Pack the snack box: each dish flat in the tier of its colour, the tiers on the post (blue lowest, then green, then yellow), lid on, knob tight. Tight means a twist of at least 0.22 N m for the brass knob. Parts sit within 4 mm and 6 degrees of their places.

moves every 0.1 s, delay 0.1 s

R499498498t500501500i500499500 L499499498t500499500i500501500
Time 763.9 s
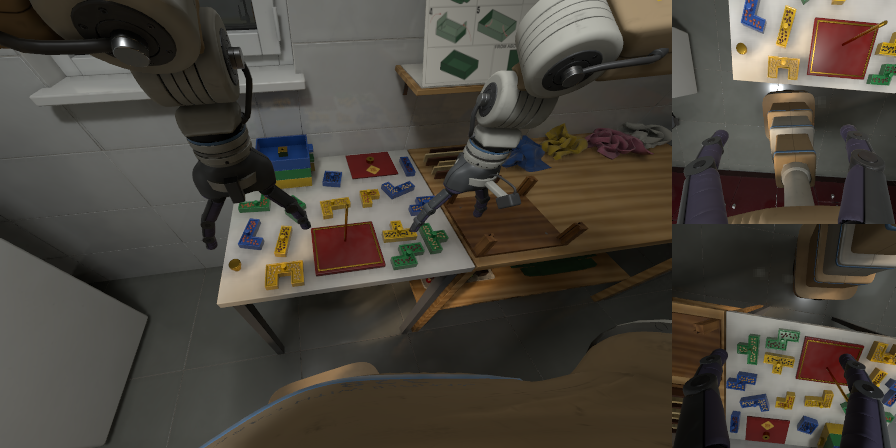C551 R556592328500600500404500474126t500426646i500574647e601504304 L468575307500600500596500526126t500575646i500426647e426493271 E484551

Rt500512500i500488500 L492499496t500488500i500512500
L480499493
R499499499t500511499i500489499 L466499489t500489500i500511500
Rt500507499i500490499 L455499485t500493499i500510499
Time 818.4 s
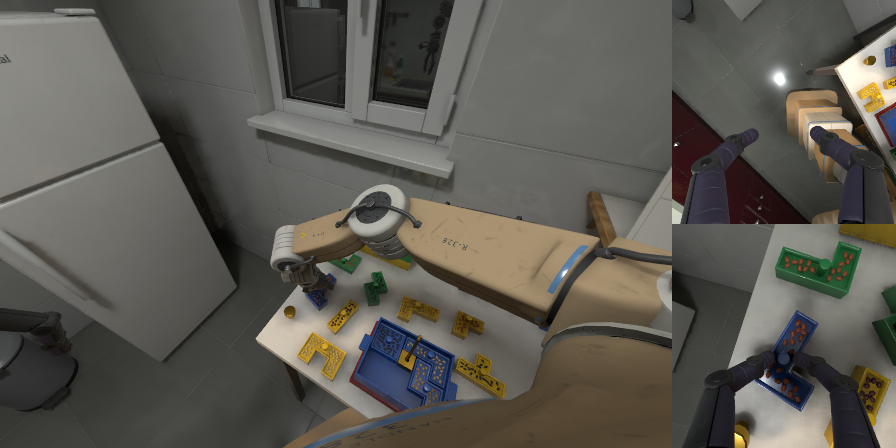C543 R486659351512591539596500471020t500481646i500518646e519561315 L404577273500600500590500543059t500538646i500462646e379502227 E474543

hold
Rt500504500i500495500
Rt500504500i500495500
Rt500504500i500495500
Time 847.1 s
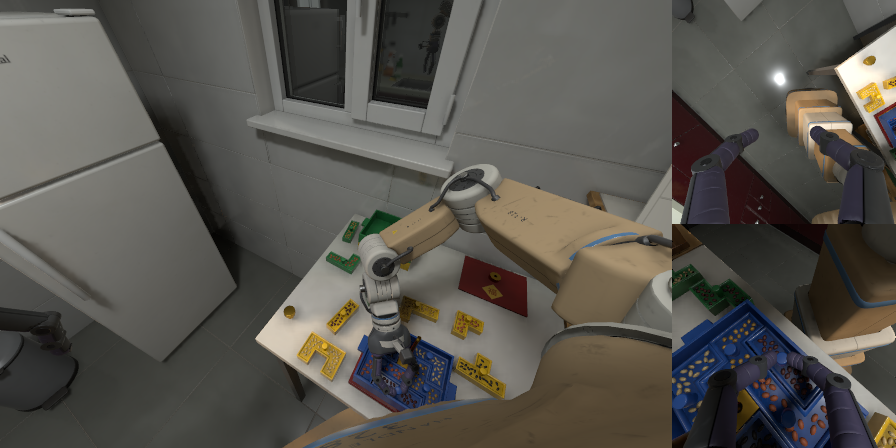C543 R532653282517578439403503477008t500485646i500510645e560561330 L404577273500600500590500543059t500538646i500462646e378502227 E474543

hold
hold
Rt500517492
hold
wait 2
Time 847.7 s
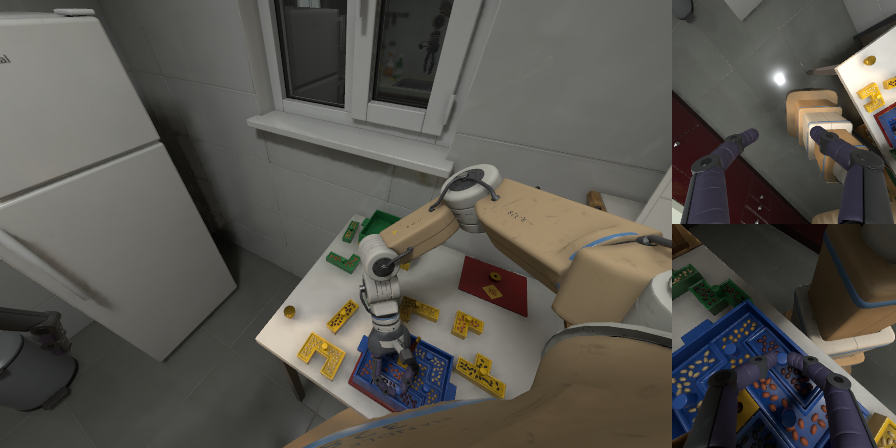C543 R532653282517578439403503477008t500485645i500510646e560561330 L404577273500600500590500543059t500538646i500462646e378502227 E474543

hold
hold
hold
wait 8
R501497498
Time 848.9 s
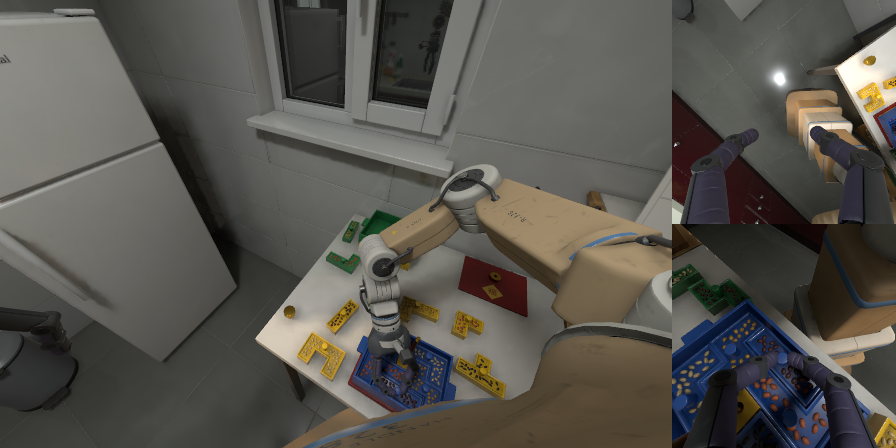C543 R532653282517578439403503477008t500485645i500510646e560561330 L404577273500600500590500543059t500538646i500462646e378502227 E474543

R501492498
R501489498
R501488499t500515494i500481491
R500487499
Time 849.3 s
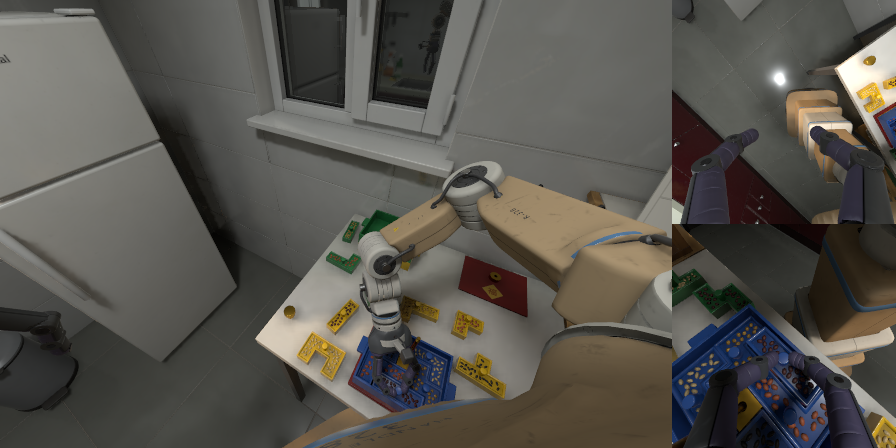C543 R532650282517578440403504477008t500486645i500512646e561559330 L404577273500600500590500543059t500538646i500462646e378502227 E474543

R500488499501500499500
R501492499
hold
hold
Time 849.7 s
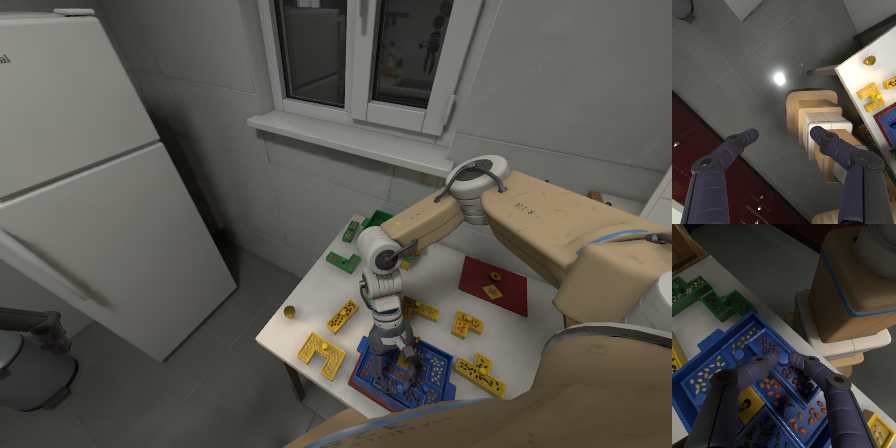C543 R532647282518578441403505477008t500486645i500512646e561557331 L404577273500600500590500543059t500538646i500462646e378502227 E474543

hold
R499501499496500500500
R498503499493500500500
R498503499495500500500
R499502499498500500500
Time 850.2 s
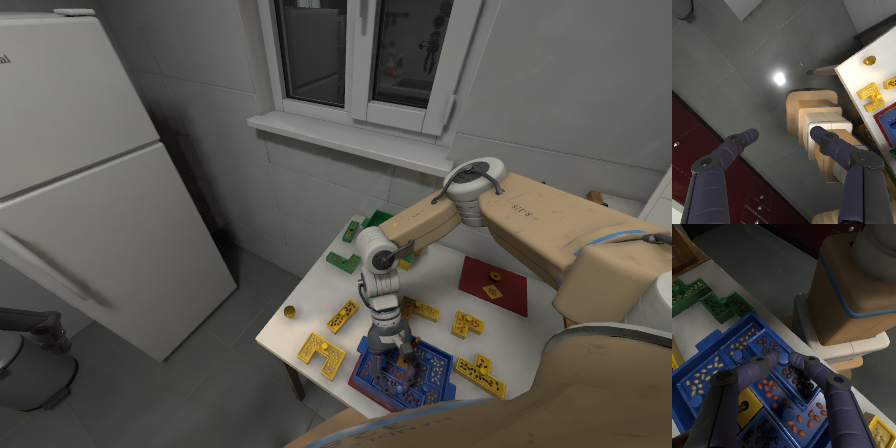C543 R532647281518575436403504477008t500486645i500512646e560558331 L404577273500600500590500543059t500538646i500462646e378502227 E474543

R500502499499500500500
R501502499
R501501499
R501501499
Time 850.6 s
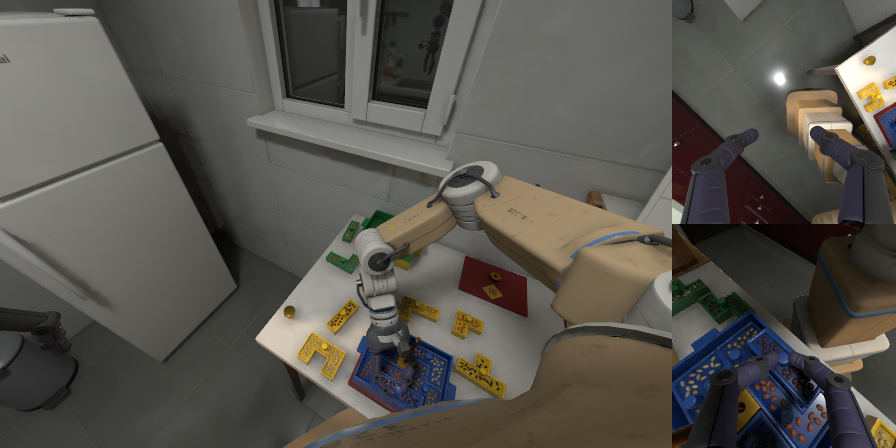C543 R531649281518573435403503477008t500486645i500512646e559559330 L404577273500600500590500543059t500538646i500462646e378502227 E474543

hold
R500499499
R499498499
R499498498
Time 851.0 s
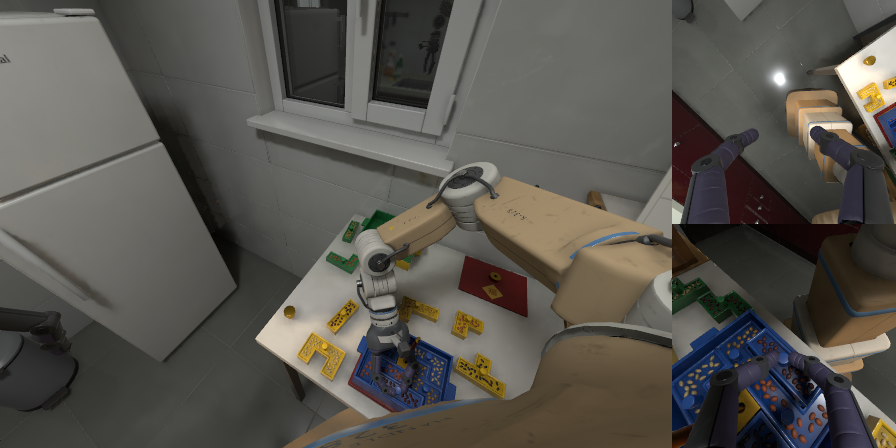C543 R531649282518574435403503477008t500486645i500512646e558560330 L404577273500600500590500543059t500538646i500462646e378502227 E474543

R500499497
hold
R501501498
R501502499
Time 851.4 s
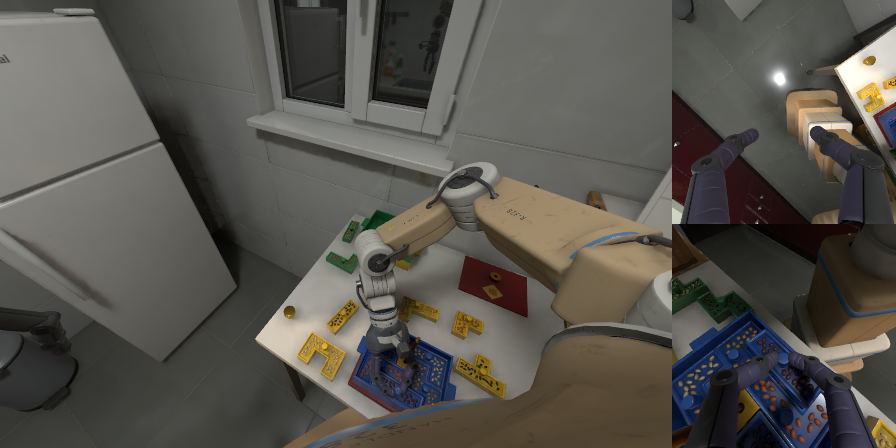C543 R531649281518574435403503477008t500486645i500512646e558560330 L404577273500600500590500543059t500538646i500462646e378502227 E474543

R500502499
hold
hold
hold
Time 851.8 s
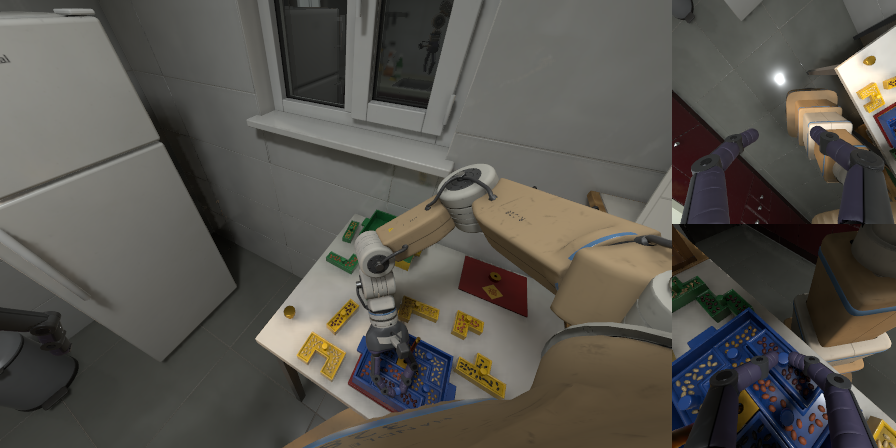C543 R531650281518574435403503477008t500486645i500512646e558560330 L404577273500600500590500543059t500538646i500462646e378502227 E474543

R501504498501500501500e496500500
R501508498502500501500
R501508498
R501507499
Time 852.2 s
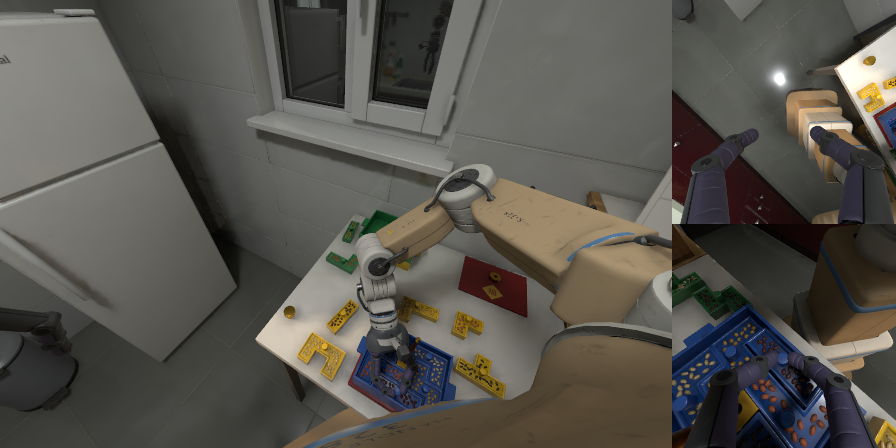C543 R531653282518575436403503477008t500486646i500511646e558561330 L404577273500600500590500543059t500538646i500462646e378502227 E474543

hold
hold
R500497497501500499500
R500493497
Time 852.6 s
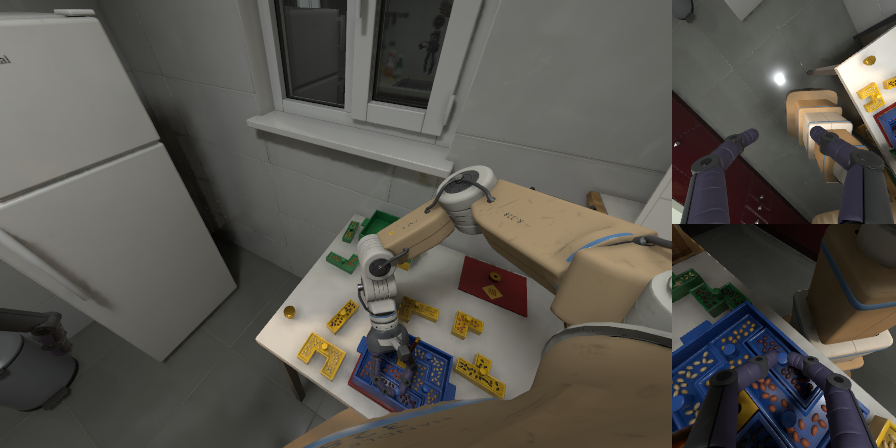C543 R532653282517575436403502477008t500486646i500510646e558561330 L404577273500600500590500543059t500538646i500462646e378502227 E474543

R500489498
R500487498501499499500
R501486499
R501488499500500499500
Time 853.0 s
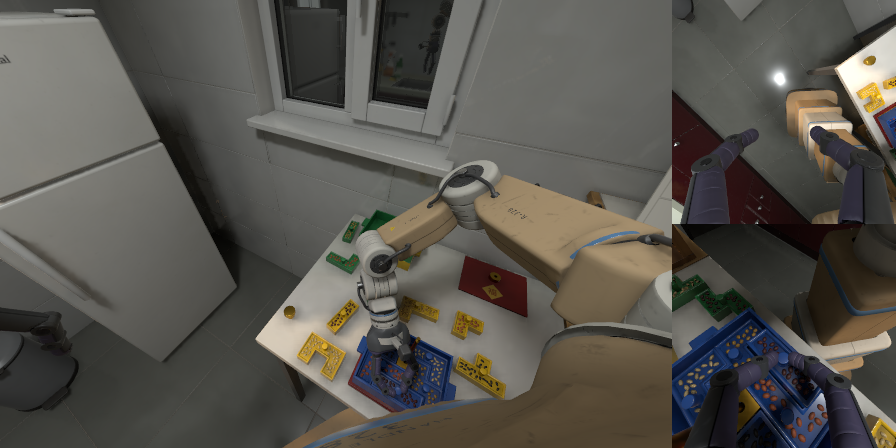C543 R532649281518576437403503476008t500486646i500511646e559559330 L404577273500600500590500543059t500538646i500462646e378502227 E474543

R501492499
hold
hold
hold
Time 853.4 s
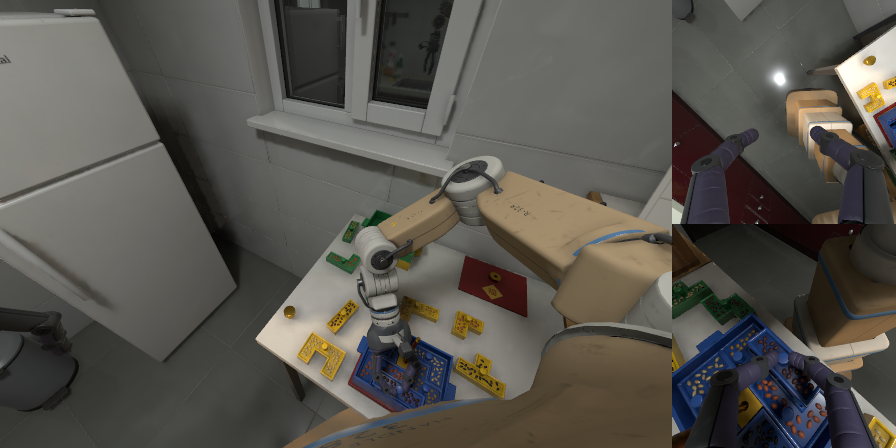C543 R532647281519575437403504476008t500486646i500511646e559557331 L404577273500600500590500543059t500538646i500462646e378502227 E474543

R500501499498499500500
R500504499497499499500
R500504499497499499500
R500502499
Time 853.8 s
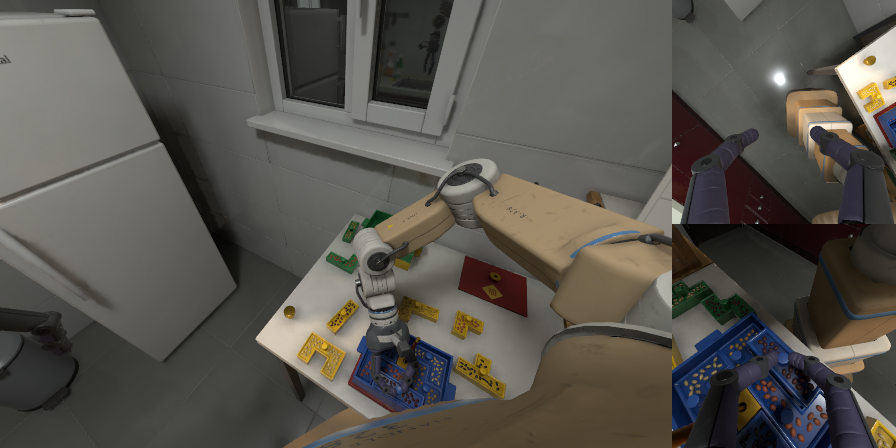C543 R532648281520573435403504475008t500486646i500511646e558558330 L404577273500600500590500543059t500538646i500462646e378502227 E474543

R500501498
R501501498
R501501499
hold
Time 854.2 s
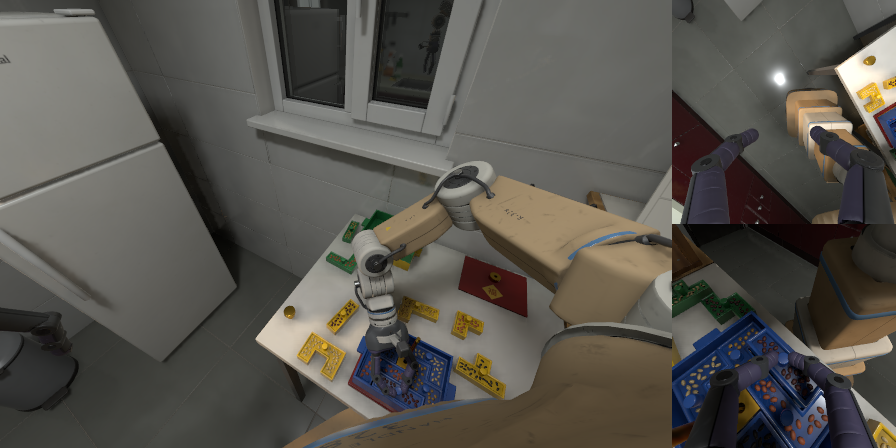C543 R532649281520573434403504475008t500486646i500511646e557559330 L404577273500600500590500543059t500538646i500462646e378502227 E474543

R500500500
hold
R499499498
hold
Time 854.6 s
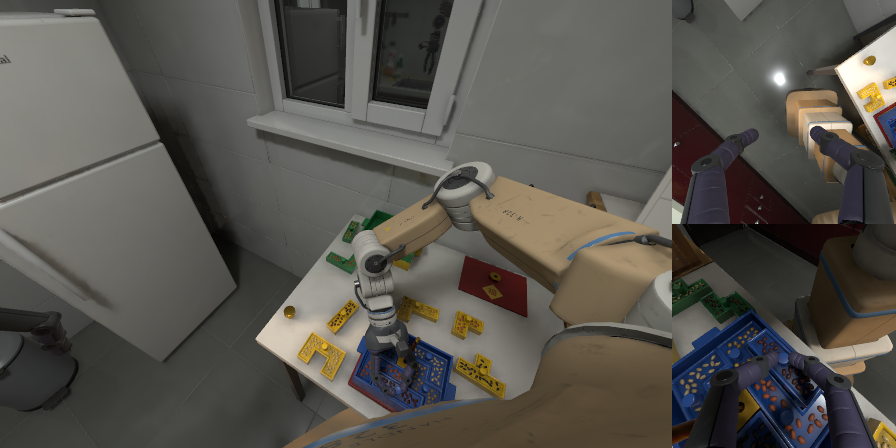C543 R531649282520573434403504475008t500486646i500511646e557560330 L404577273500600500590500543059t500538646i500462646e378502227 E474543

R501498497
R501499497
R501501498
R500502499
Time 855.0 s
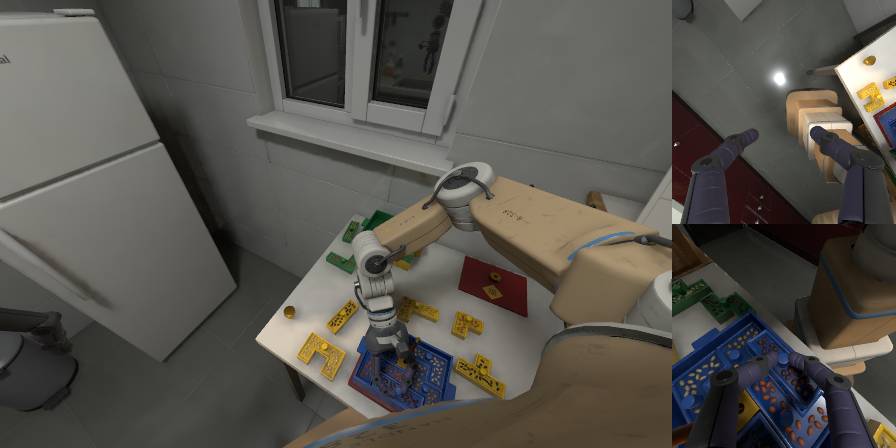C543 R532650281520573434403504475008t500486646i500511646e557560330 L404577273500600500590500543059t500538646i500462646e378502227 E474543

R500501499
hold
hold
R501504498501500501500
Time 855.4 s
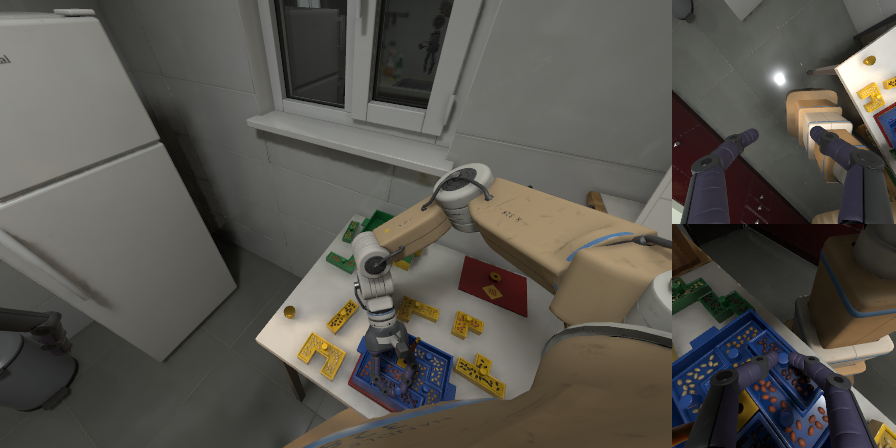C543 R531650281520573434403504475008t500486646i500511646e556560330 L404577273500600500590500543059t500538646i500462646e378502227 E474543

R501509498502499501500
R501509499
R500506499501500500500
R500503498
